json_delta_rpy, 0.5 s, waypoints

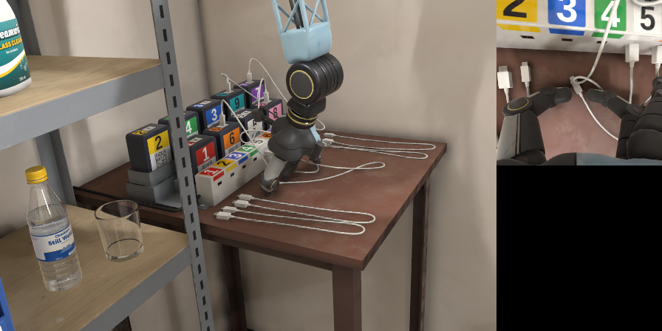R 628 -153 8, 41 -19 -89, -17 -98 13, 24, tips 0 -24 157, 30 124 157, 0 23 160, -30 123 159. Base. Camera 191 822 484, 43 -82 -37, -90 -43 -9

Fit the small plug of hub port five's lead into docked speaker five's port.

{"arm": {"position": {"x": 1.6, "y": 0.4, "z": -1.3}, "rotation": {"roll": -0.1, "pitch": 0.0, "yaw": 0.0}, "grip": 0.11, "thumb": {"thumb_x": 0.0, "thumb_y": 4.1, "thumb_z": 0.9}, "index": {"index_x": 0.0, "index_y": 0.5, "index_z": -0.4}, "middle": {"middle_x": 0.0, "middle_y": -5.0, "middle_z": 0.0}, "ring": {"ring_x": 0.0, "ring_y": 2.0, "ring_z": -2.0}}}
